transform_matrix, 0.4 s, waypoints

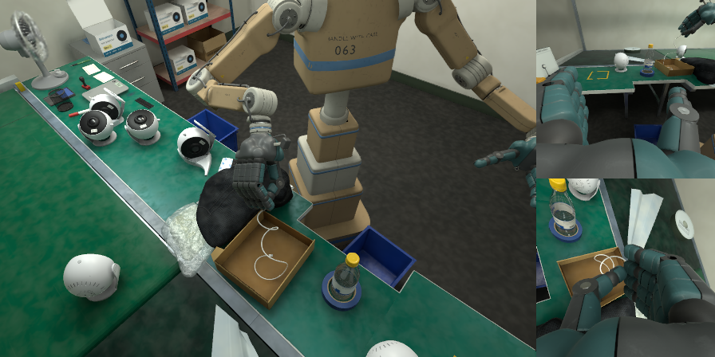R 537 -443 309, 72 -17 -67, 22 -86 45, 0, tips 0 -11 179, 43 7 183, 14 7 183, -14 7 183, -43 7 183. L 589 355 218, 50 -86 -7, -87 -50 1, 156, tips 0 97 180, 43 -93 183, 14 -93 183, -14 -93 183, -43 -93 183. Camera 1030 -519 966, -65 13 -75, 23 97 -4
right matrix: 0.659 0.220 0.719 0.537 0.475 -0.863 -0.171 -0.443 0.583 0.454 -0.674 0.309; gripper: 0.000; thumb: 0.000 -0.011 0.179; index: 0.043 0.007 0.183; middle: 0.014 0.007 0.183; ring: -0.014 0.007 0.183; little: -0.043 0.007 0.183
left matrix: 0.043 -0.866 0.497 0.589 -0.058 -0.499 -0.865 0.355 0.997 0.008 -0.071 0.218; gripper: 0.156; thumb: 0.000 0.097 0.180; index: 0.043 -0.093 0.183; middle: 0.014 -0.093 0.183; ring: -0.014 -0.093 0.183; little: -0.043 -0.093 0.183

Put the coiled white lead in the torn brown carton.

right matrix: 0.720 0.062 0.691 0.548 0.095 -0.995 -0.009 -0.448 0.687 0.072 -0.723 0.152; thumb: 0.000 -0.007 0.178; index: 0.043 0.007 0.182; middle: 0.014 0.004 0.182; ring: -0.014 0.007 0.182; little: -0.043 0.007 0.182
left matrix: 0.041 -0.866 0.498 0.589 -0.057 -0.499 -0.865 0.355 0.998 0.007 -0.070 0.218
